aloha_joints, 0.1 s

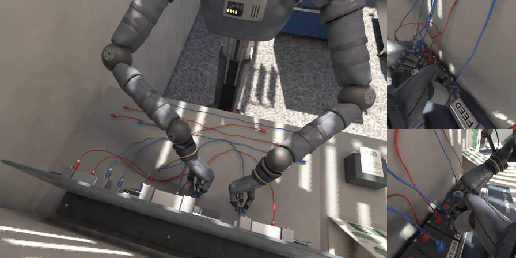R joints 56 28 -84 85 36 -29 -36, 625 -28 116, 74 -8 -67, -3 99 -14, 2, tips 13 34 125, 16 57 127, 7 45 62, -10 43 56, -22 41 51. L joints 42 32 -64 82 46 -36 -70, 630 124 79, 74 15 -65, 6 95 30, 2, tips 16 -34 124, 16 -57 126, 7 -45 63, -10 -43 56, -22 -42 51. Torso joints 865. Base. Camera 780 11 848, -46 -13 -88, -24 97 -1
[0.728, 0.566, -1.113, 1.434, 0.808, -0.624, -1.227, 0.02, 0.016, -0.034, 0.124, 0.016, -0.057, 0.126, 0.007, -0.045, 0.063, -0.010, -0.043, 0.056, -0.022, -0.042, 0.051, 0.980, 0.486, -1.464, 1.478, 0.626, -0.514, -0.634, 0.02, 0.013, 0.034, 0.125, 0.016, 0.057, 0.127, 0.007, 0.045, 0.062, -0.010, 0.043, 0.056, -0.022, 0.041, 0.051, 0.865, 0.000, 0.000, 0.000]

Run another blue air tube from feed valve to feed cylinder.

[0.733, 0.561, -1.115, 1.421, 0.816, -0.618, -1.235, 0.00, 0.016, -0.044, 0.121, 0.018, -0.045, 0.122, 0.007, -0.045, 0.063, -0.011, -0.044, 0.055, -0.021, -0.042, 0.051, 0.986, 0.481, -1.470, 1.461, 0.640, -0.502, -0.645, 0.00, 0.016, 0.046, 0.121, 0.018, 0.045, 0.122, 0.007, 0.045, 0.062, -0.010, 0.044, 0.056, -0.021, 0.041, 0.052, 0.865, 0.000, 0.000, 0.000]
